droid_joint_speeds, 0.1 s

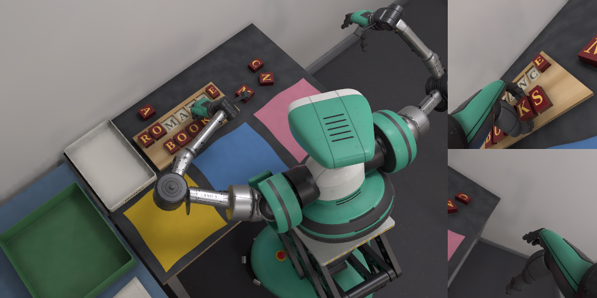R joints 74 76 -12 118 -100 100 -149, 495 -348 180, 0 0 -100, 100 0 0, 96, tips 15 -12 123, 21 106 124, 4 106 125, -13 107 122, -28 104 102. L joints 142 62 -114 128 65 -85 75, 530 230 35, -3 17 -98, -98 -21 -1, 53, tips 16 -13 124, 24 -81 125, 7 -82 126, -11 -43 57, -22 -41 52. Torso joints 87. Base. Camera -265 517 1520, 40 -18 -90, -47 -88 -4

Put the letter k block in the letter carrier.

[-0.01, 0.01, 0.01, 0.00, 0.00, 0.00, 0.00, 0.00, 0.000, 0.000, 0.000, 0.000, 0.000, 0.000, 0.000, 0.000, 0.000, 0.000, 0.000, 0.000, 0.000, 0.000, 0.000, 0.00, 0.00, 0.00, 0.00, 0.00, 0.00, 0.00, 0.38, 0.000, 0.000, 0.000, 0.000, 0.000, 0.000, 0.000, 0.000, 0.000, 0.000, 0.012, 0.004, 0.009, 0.022, 0.014, 0.000, 0.000, 0.000, 0.00]
